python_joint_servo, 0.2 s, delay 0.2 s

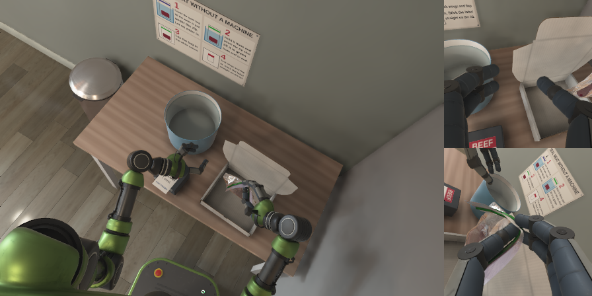R joints 7 -6 127 46 -109 -10, 502 -95 404, 68 66 -31, 59 -25 77, 0, tips 0 -6 146, 12 4 147, -12 3 148. L joints 7 -4 109 67 -87 36, 565 102 333, 77 -44 -47, -50 -87 0, 47, tips 0 33 145, 12 -31 146, -12 -31 146. Torso joints 801. Base. Camera 129 -21 1481, 40 4 -92, 35 -93 11
right.servo_j([0.127, -0.104, 2.209, 0.801, -1.901, -0.175])
right.gripper.move(0.000)
right.move_thumb(0.000, -0.006, 0.146)
right.move_index(0.012, 0.004, 0.147)
right.move_middle(-0.012, 0.003, 0.148)
left.servo_j([0.121, -0.075, 1.907, 1.173, -1.513, 0.631])
left.gripper.move(0.047)
left.move_thumb(0.000, 0.033, 0.145)
left.move_index(0.012, -0.031, 0.146)
left.move_middle(-0.012, -0.031, 0.146)
torso.move(0.801)
base.move(0.000, 0.000, 0.000)

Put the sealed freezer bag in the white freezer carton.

right.servo_j([0.120, -0.115, 2.177, 0.795, -1.888, -0.133])
right.gripper.move(0.001)
right.move_thumb(0.000, 0.016, 0.133)
right.move_index(0.012, -0.015, 0.137)
right.move_middle(-0.012, -0.016, 0.137)
left.servo_j([0.133, -0.069, 1.848, 1.201, -1.536, 0.548])
left.move_thumb(0.000, 0.032, 0.145)
